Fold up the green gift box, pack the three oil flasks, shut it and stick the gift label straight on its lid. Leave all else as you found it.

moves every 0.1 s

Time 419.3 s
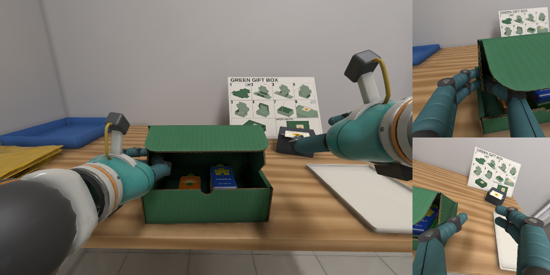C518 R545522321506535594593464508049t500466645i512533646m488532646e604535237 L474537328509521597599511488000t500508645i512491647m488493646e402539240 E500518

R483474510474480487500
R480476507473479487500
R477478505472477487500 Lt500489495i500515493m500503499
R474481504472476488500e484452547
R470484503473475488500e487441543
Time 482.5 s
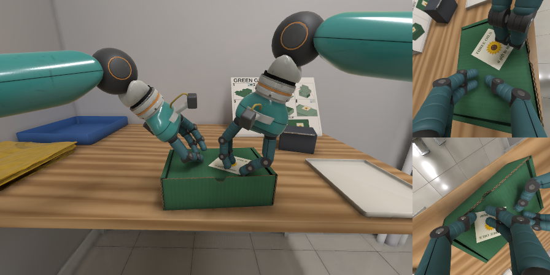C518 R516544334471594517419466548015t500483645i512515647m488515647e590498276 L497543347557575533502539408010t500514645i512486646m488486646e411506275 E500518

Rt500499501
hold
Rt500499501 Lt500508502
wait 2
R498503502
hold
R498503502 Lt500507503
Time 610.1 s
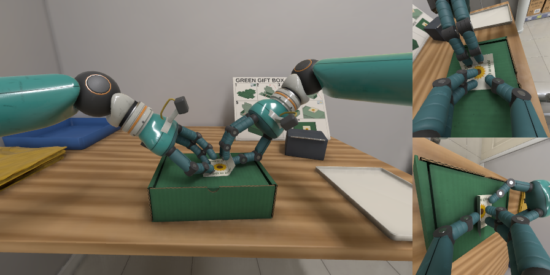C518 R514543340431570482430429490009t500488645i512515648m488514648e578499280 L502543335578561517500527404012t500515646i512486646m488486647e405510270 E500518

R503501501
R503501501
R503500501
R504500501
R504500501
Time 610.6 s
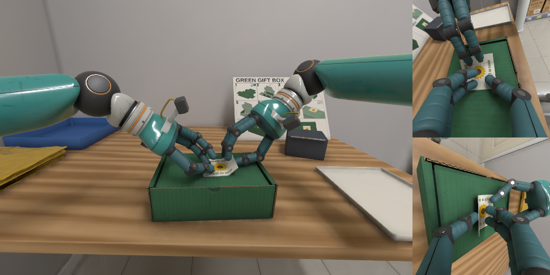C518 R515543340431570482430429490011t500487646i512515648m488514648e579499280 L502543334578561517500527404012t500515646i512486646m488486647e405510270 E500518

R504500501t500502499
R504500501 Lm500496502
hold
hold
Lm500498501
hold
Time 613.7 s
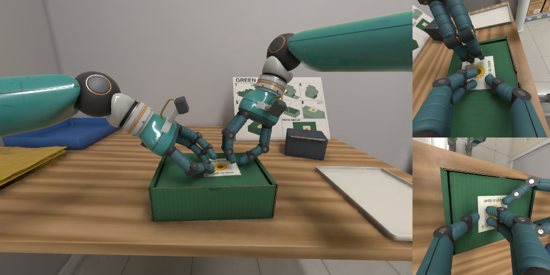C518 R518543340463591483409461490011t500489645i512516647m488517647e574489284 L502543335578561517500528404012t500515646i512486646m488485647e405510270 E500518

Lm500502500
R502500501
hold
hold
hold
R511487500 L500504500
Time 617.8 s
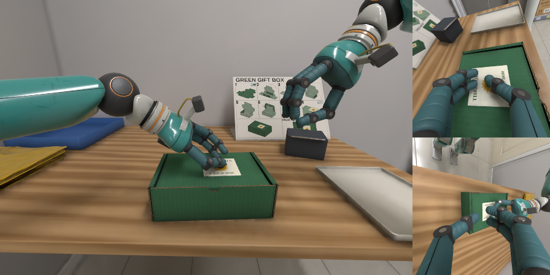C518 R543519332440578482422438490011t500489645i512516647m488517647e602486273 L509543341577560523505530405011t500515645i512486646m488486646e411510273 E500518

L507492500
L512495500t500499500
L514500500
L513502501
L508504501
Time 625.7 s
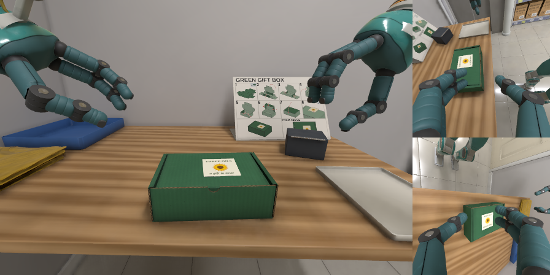C518 R548513317440578482422438490050t500466646i512533647m488533647e616484262 L468510310577563511496523403049t500534645i512467647m488467647e373490250 E500518

hold
hold
hold
hold
hold
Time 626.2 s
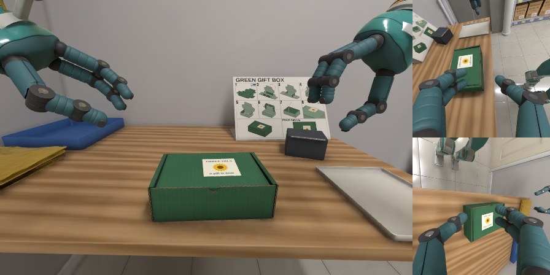C518 R548513317440578482422438490050t500466646i512533647m488533647e616484262 L468510310577563511496523403049t500534645i512467647m488467647e373490250 E500518

done
